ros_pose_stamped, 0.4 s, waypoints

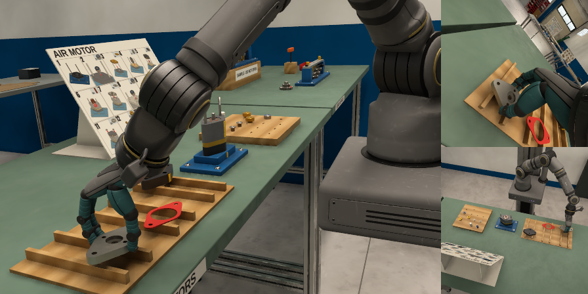R 395 404 39, 0 0 -100, 100 1 0, 46, tips 13 9 105, 18 67 105, 3 67 106. Base. Camera 50 783 306, 41 -86 -29, -91 -42 -5
pose: {position: {x: 0.3947, y: 0.4036, z: 0.0392}, orientation: {x: -0.704, y: -0.710, z: 0.002, w: 0.000}}
gripper: {position: 0.0458}
thumb: {thumb_x: 0.0131, thumb_y: 0.0090, thumb_z: 0.1048}
index: {index_x: 0.0179, index_y: 0.0674, index_z: 0.1053}
middle: {middle_x: 0.0027, middle_y: 0.0674, middle_z: 0.1057}
base: {forward: 0.0000, left: 0.0000, turn_left: 0.000}

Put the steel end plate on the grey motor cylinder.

pose: {position: {x: 0.4117, y: 0.2774, z: 0.1052}, orientation: {x: -0.704, y: -0.710, z: -0.001, w: 0.002}}
gripper: {position: 0.0313}
thumb: {thumb_x: 0.0140, thumb_y: 0.0284, thumb_z: 0.1019}
index: {index_x: 0.0171, index_y: 0.0538, index_z: 0.1035}
middle: {middle_x: 0.0033, middle_y: 0.0591, middle_z: 0.1041}
